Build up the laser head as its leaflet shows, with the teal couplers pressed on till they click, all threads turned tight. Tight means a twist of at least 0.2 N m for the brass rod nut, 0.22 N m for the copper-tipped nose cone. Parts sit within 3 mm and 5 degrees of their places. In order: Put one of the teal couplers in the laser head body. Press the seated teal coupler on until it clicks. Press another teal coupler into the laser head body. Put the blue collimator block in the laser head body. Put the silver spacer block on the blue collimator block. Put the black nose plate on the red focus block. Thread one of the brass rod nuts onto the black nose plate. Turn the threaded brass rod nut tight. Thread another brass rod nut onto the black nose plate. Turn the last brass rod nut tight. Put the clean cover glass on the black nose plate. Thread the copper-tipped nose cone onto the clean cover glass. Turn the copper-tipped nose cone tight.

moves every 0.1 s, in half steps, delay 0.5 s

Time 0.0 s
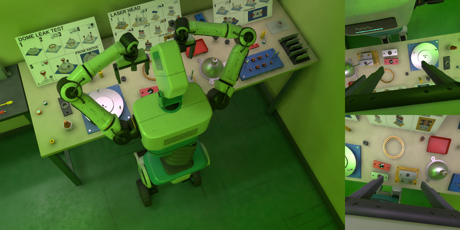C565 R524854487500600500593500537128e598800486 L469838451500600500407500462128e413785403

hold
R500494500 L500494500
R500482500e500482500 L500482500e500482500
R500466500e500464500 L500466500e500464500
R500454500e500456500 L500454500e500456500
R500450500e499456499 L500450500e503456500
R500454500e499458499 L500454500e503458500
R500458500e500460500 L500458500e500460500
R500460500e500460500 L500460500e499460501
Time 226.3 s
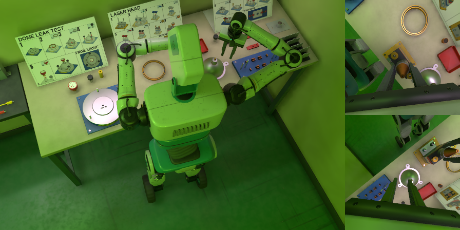C565 R588854497500600500408500540035e651810463 L535877485500600500520500598045e462811467

L501502501500608500500
L501502501500608500500
L500502500500608500500
L500502500500608500500
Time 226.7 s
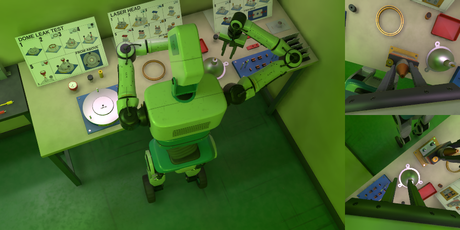C565 R588854497500600500408500540035e651810463 L535877485500600500587500550045e462813467

L500502500500608500500
L500502500500608500500
L499502501500608500500
L499502501500608500500
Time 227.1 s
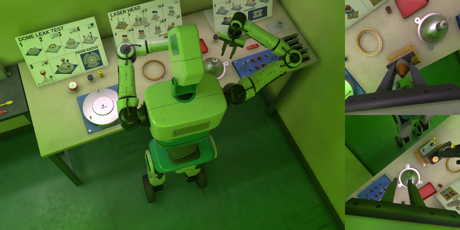C565 R588854497500600500408500540035e651810463 L535877485500600500598500481045e462815468

L499502501500608500500
L499502501500608500500
L499502501500606500500
L499500501500606500500
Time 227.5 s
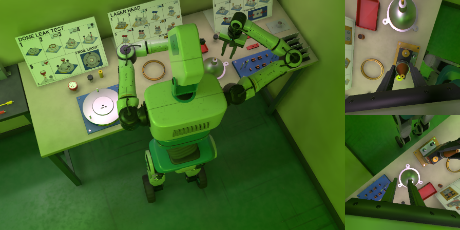C565 R588854497500600500408500540035e651810463 L535877485500600500544500410045e462816468

L499500501500608500500
L500500503500608500500
L500500503500608500500
L500500503500608500500
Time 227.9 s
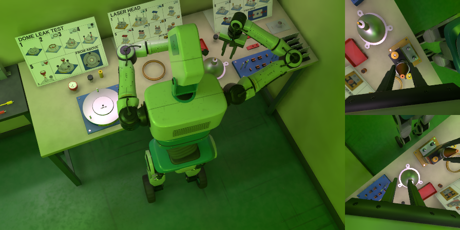C565 R588854497500600500408500540035e651810463 L535877485500600500475500403045e462817468

L500500503500608500500
L500500503500608500500
L500500503500608500500
L500500503500608500500
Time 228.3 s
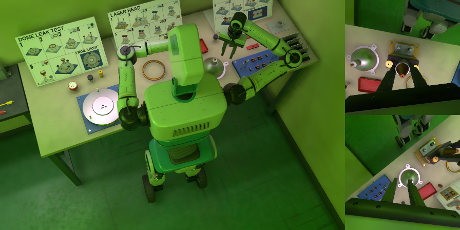C565 R588854497500600500408500540035e651810463 L535877485500600500413500452045e462818468

L500500503500604500510
L500500503501588499500
L500500503501568499500
L500500503500538500500
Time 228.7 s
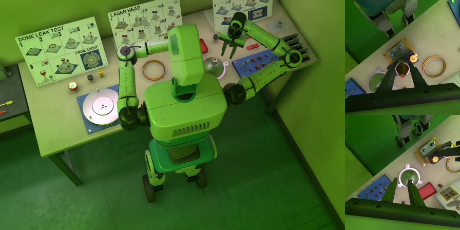C565 R588854497500600500408500540035e651810463 L535877485500600499405500531045e463819468

L501500501500508500500
L501500499500474500500
L501500499500446500500
L500500500500422500500e500502500
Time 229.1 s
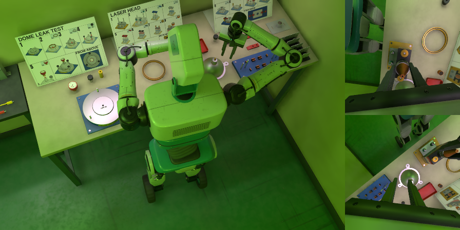C565 R588854497500600500408500540035e651810463 L535877485500600500453500588054e462819468

L500500500500404500500
L500500500500396500500
L500500500500394500500
L500500500500394500500
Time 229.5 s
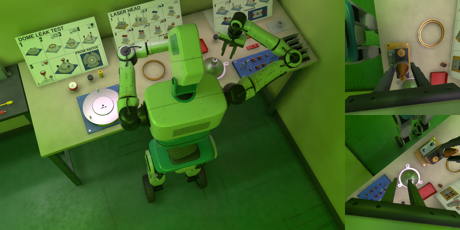C565 R588854497500600500408500540035e651810463 L535877485500600500445500584055e463819468

L500500500500396500500
L500500500500396500500
L500500500500394500500e497504500
L500500500500394500500
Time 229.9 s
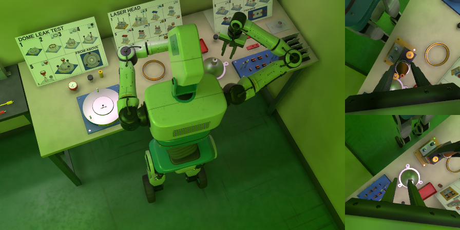C565 R588854497500600500408500540035e651810463 L535877485500600500404500527055e463819468

L500500500500396500500
L500500500500396500500
L500500500500394500500
L500500500501394499500
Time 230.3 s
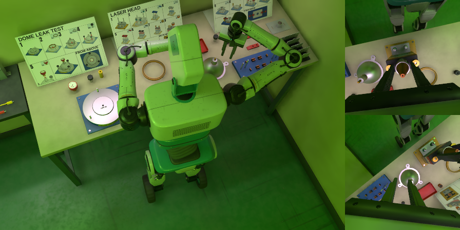C565 R588854497500600500408500540035e651810463 L535877485500600500419500441055e463818468

L500500500501396499500
L500500500500396500500
L500500500500394500500
L500500500500394500500
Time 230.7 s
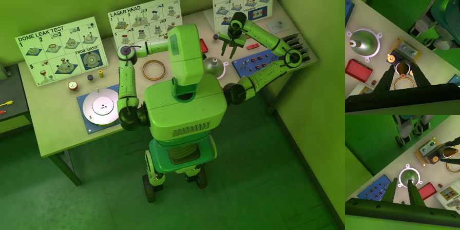C565 R588854497500600500408500540035e651810463 L535877485500600500475500403055e463817468

L500500500500394500500
L500500500500394500500
L500500500500396500500
L500500500500396500500
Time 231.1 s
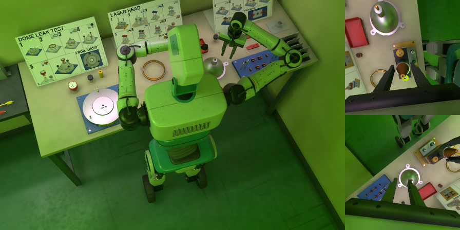C565 R588854497500600500408500540035e651810463 L535877485500600500560500420055e462816468

L500500500500394500500
L500500500500394500500
L500500500500398500500
L500500500500414500500
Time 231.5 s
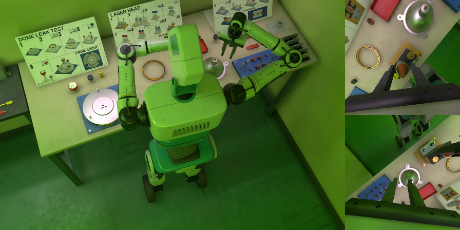C565 R588854497500600500408500540035e651810463 L535877485500600500597500477055e462814468

L500500500500434500500e500500500
L500500500500464500500
L500502500500488500500
hold
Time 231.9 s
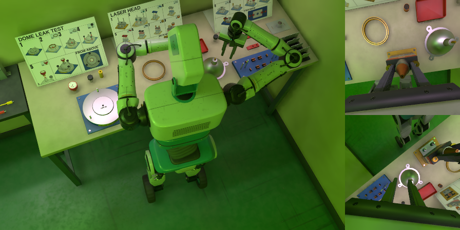C565 R588854497500600500408500540035e651810463 L535877485500600500584500554055e462812467

hold
L500500500500500500478
hold
hold
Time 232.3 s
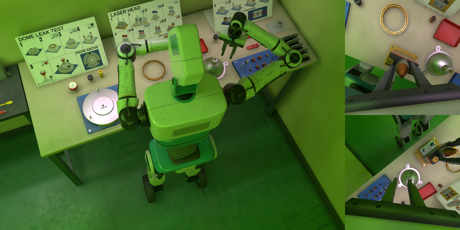C565 R588854497500600500408500540035e651810463 L535877485500600500556500583055e462812467

hold
hold
hold
L501500501500504500500
L501500501500522500500
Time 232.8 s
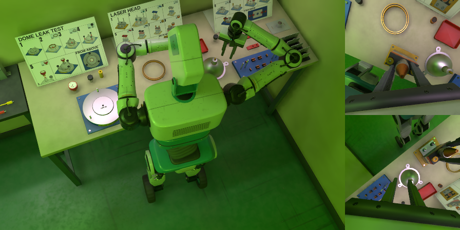C565 R588854497500600500408500540035e651810463 L535877485500600500556500583045e462812467

L501500501500544500500
L501500501500566500500
L501500501500580500500
L501500501500586500500
L501500501500584500500
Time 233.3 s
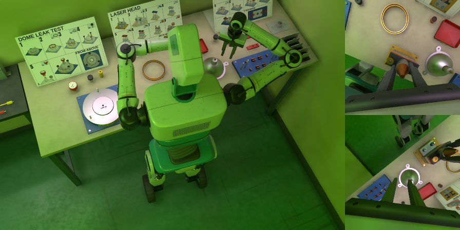C565 R588854497500600500408500540035e651810463 L535877485500600500565500576044e462813467

L501500501500572500500
L501500501500556500500
L501500501500532500500
hold
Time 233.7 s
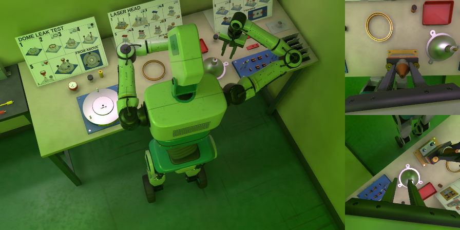C565 R588854497500600500408500540035e651810463 L535877485500600500594500534044e462814468

hold
L501500501500522500500
L501500501500546500500
L501500501500554500500
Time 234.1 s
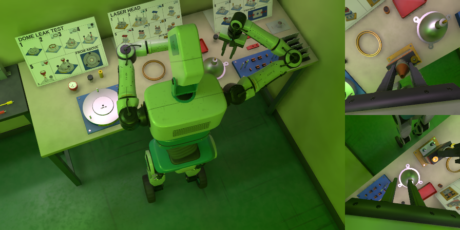C565 R588854497500600500408500540035e651810463 L535877485500600500600500493044e462815468

L501500501500554500500
L501500501500556500500
L501500501500556500500
L501500501500556500500
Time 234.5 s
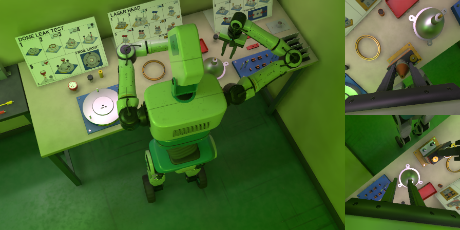C565 R588854497500600500408500540035e651810463 L535877485500600500597500476044e462815468

L501500501500556500500
L501500501500554500500
L501500501500554500500
L500500503500556500500
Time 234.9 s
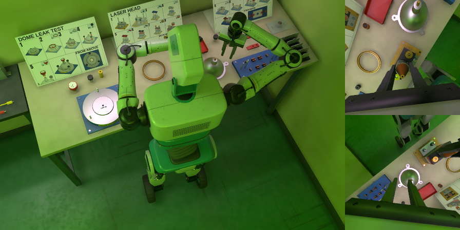C565 R588854497500600500408500540035e651810463 L535878485500600500579500439044e462816468

L500500500500490500500
L500500500500468500500
hold
hold
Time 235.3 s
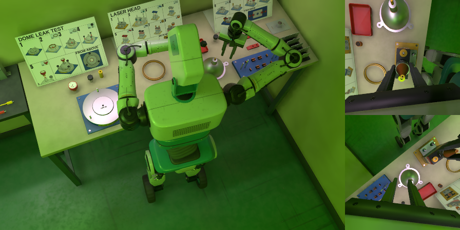C565 R588854497500600500408500540035e651810463 L535878485500600500548500412044e462816468

hold
L500500500500522500500
L500500500500546500500
L500500500500558500500
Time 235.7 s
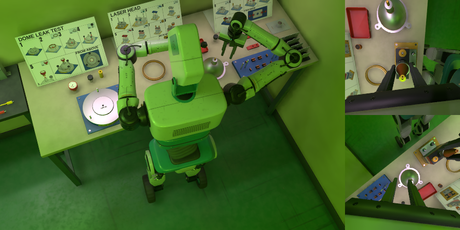C565 R588854497500600500408500540035e651810463 L535878485500600500551500414044e462816468

L500500500500562500500
L499500501500564500500
L500500500500562500500
L499500501500560500500
L499500501500556500510
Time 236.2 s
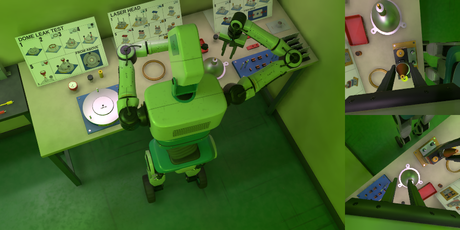C565 R588854497500600500408500540035e651810463 L535878485500600500528500404044e462817468

L499500501500536500500
L499500501500516500500
L501500501
L501500501500504500500
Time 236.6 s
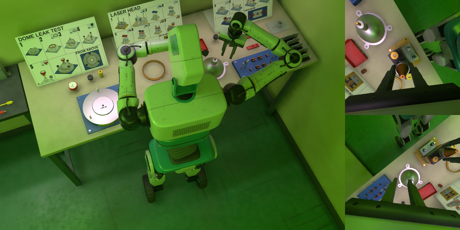C565 R588854497500600500408500540035e651810463 L535878485500600500483500402044e462817468

hold
hold
hold
hold
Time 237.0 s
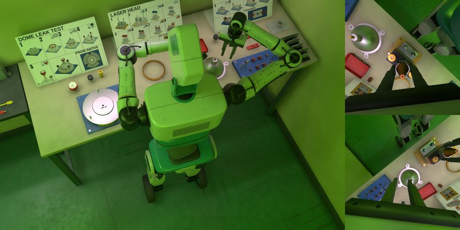C565 R588854497500600500408500540035e651810463 L535878485500600500467500405055e462817468

L500500500500500500478
hold
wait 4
L501500501500510500500
L501500501500528500500
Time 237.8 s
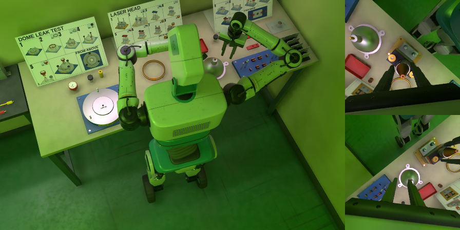C565 R588854497500600500408500540035e651810463 L535878485500600500466500406055e462817468

L500500500500500500500
hold
hold
hold
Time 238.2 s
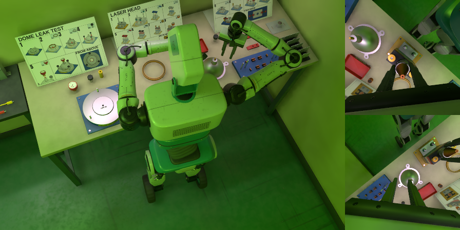C565 R588854497500600500408500540035e651810463 L535878485500600500464500407045e463817468

hold
L500500500500500500500
L500500500500514500500
L500500500500530500500
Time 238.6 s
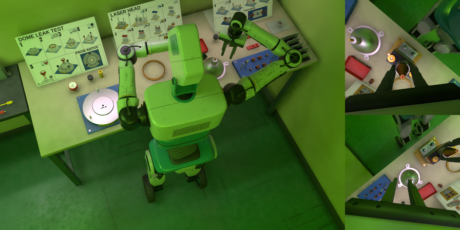C565 R588854497500600500408500540035e651810463 L535878485500600500463500407045e462817468

L500500500500538500500
L500500500499540501500
L500500500499540501500
L500500500500538500500
L500500500500538500500
L500500500500538500510
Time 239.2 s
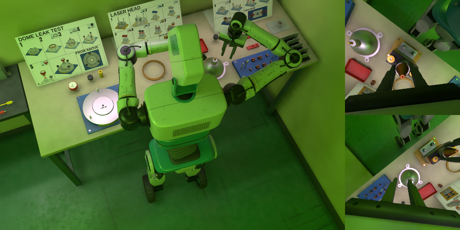C565 R588854497500600500408500540035e651810463 L535878485500600500452500412046e462818468

L501500499500526500500
hold
hold
hold
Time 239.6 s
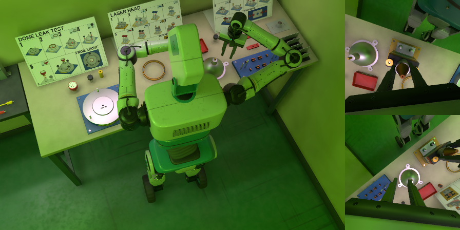C565 R588854497500600500408500540035e651810463 L535878485500600500430500429044e462818468

hold
L500480500
L499454501
L494424500e499446493
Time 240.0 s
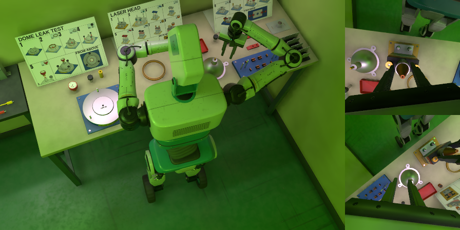C565 R588854497500600500408500540035e651810463 L535878485500600500420500440054e463818468

L485408495e492430488
L455420486e461442484
L422448476e424450474
L400476469e403468469
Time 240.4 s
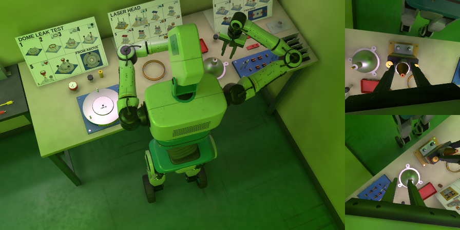C565 R588854497500600500408500540035e651810463 L535873485500600500420500440054e463815468

L393494467497502500500
L390502467
L390504467
L389502465
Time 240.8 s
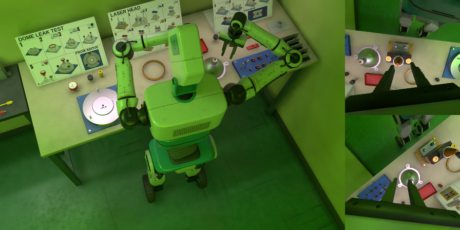C565 R588854497500600500408500540035e651810463 L523856481500600501420501440054e454802464

L390502464e406500431
L393504467e413490420
L400504469e424504423
L424502474e445512442
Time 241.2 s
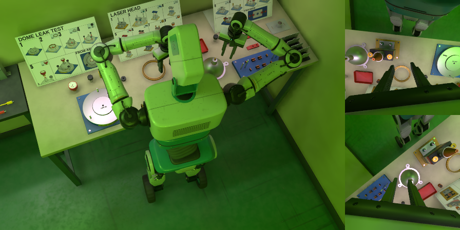C565 R588854497500600500408500540035e651810463 L502856475501600500420501441054e431803455

L449502484
L475502493
hold
hold
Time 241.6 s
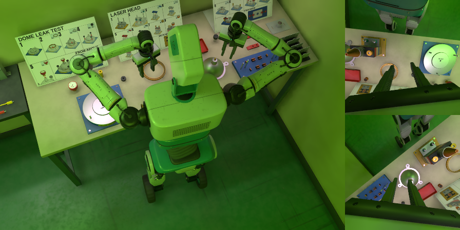C565 R588854497500600500408500540035e651810463 L480856467501600500420501441054e411804439

hold
hold
hold
hold
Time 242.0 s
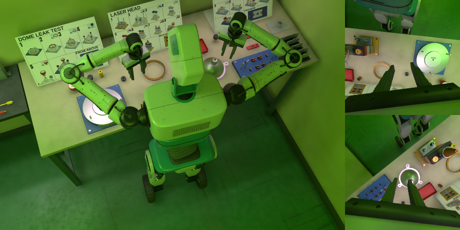C565 R588854497500600500408500540035e651810463 L473856465500600500419500441054e407806433

hold
hold
hold
hold
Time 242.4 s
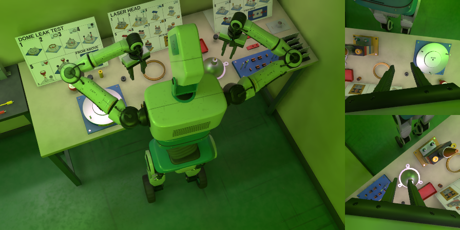C565 R588854497500600500408500540035e651810463 L473856465500600499420500441054e407805433

hold
hold
hold
hold
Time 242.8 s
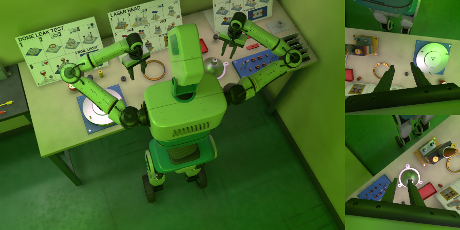C565 R588854497500600500408500540035e651810463 L473856465500600499420500441054e407805433

done
